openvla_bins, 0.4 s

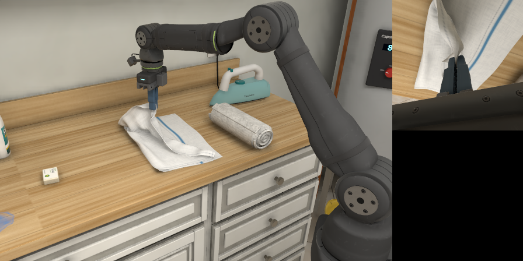R -139 -81 1193, -2 89 46, 41 -41 82, 3. Camera 595, 1 -89 -46

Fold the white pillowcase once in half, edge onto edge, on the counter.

157 118 182 128 34 80 0
